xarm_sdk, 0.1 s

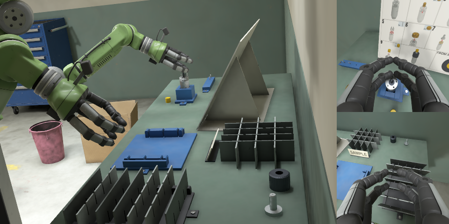R 599 -304 167, 69 16 -71, 23 -97 0, 17, tips 18 -16 146, 18 17 146, -18 17 146, -18 -17 146. L 599 411 135, 83 16 -53, 19 -98 0, 0, tips 18 7 146, 18 -7 146, -18 -7 146, -18 9 147. Base. Camera 947 -1048 469, -28 91 -32, 96 25 -12
right.set_servo_cartesian([598.7, -303.7, 167.1, 179.8, -45.0, 13.4])
right.set_gripper_position(115)
right.move_thumb(18.4, -16.4, 146.2)
right.move_index(18.4, 16.7, 146.1)
right.move_middle(-18.4, 16.7, 146.1)
right.move_ring(-18.4, -16.7, 146.1)
left.set_servo_cartesian([598.8, 410.5, 135.0, 179.6, -58.0, 11.0])
left.set_gripper_position(0)
left.move_thumb(18.4, 6.7, 146.1)
left.move_index(18.4, -6.5, 146.2)
left.move_middle(-18.4, -6.8, 146.3)
left.move_ring(-18.4, 9.2, 146.6)
base.move(0.0, 0.0, 0.0)

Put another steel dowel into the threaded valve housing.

right.set_servo_cartesian([599.1, -303.6, 166.8, 179.8, -45.0, 13.4])
right.set_gripper_position(117)
right.move_thumb(18.4, -16.6, 146.2)
right.move_index(18.4, 17.0, 146.2)
right.move_middle(-18.4, 17.0, 146.2)
right.move_ring(-18.4, -17.0, 146.2)
left.set_servo_cartesian([598.9, 410.7, 132.2, 179.6, -58.0, 11.1])
left.set_gripper_position(1)
left.move_thumb(18.4, 4.7, 145.1)
left.move_index(18.4, -3.6, 145.0)
left.move_middle(-18.4, -2.8, 144.5)
left.move_ring(-18.4, 5.5, 145.1)
base.move(-0.1, -0.1, 0.0)
